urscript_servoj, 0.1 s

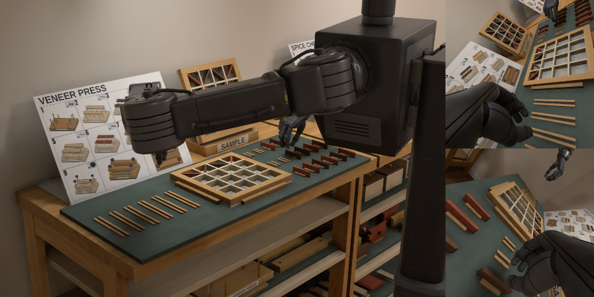R joints 34 84 -68 91 139 -40 -104, 415 -408 58, 20 3 -98, 34 93 10, 12, tips 12 27 104, 20 51 105, 5 51 105, -8 33 56, -18 33 51. L joints 77 48 -89 103 84 -47 -7, 519 108 164, 0 0 -100, -49 87 0, 13, tips 13 -27 105, 20 -52 106, 5 -52 105, -8 -34 56, -18 -33 50. Torso joints 831. Base. Camera -320 1216 705, 48 -80 -35, -86 -51 0
servoj([0.6005, 1.4610, -1.1880, 1.5824, 2.4329, -0.6986, -1.8219]) # right
rq_move(217) # right
set_thumb([0.012, 0.027, 0.104]) # right
set_index([0.020, 0.051, 0.105]) # right
set_middle([0.005, 0.051, 0.105]) # right
set_ring([-0.008, 0.033, 0.056]) # right
set_little([-0.018, 0.033, 0.051]) # right
servoj([1.3375, 0.8401, -1.5469, 1.7923, 1.4591, -0.8156, -0.1272]) # left
rq_move(215) # left
set_thumb([0.013, -0.027, 0.105]) # left
set_index([0.020, -0.052, 0.106]) # left
set_middle([0.005, -0.052, 0.105]) # left
set_ring([-0.008, -0.034, 0.056]) # left
set_little([-0.018, -0.033, 0.050]) # left
set_torso([0.831])
set_base([0.000, 0.000, 0.0000])

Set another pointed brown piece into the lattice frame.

servoj([0.5840, 1.4515, -1.1782, 1.5181, 2.4697, -0.7938, -1.9374]) # right
rq_move(216) # right
set_middle([0.005, 0.050, 0.105]) # right
set_ring([-0.009, 0.033, 0.056]) # right
rq_move(214) # left
set_ring([-0.008, -0.034, 0.055]) # left
set_base([0.000, 0.000, -0.0003])
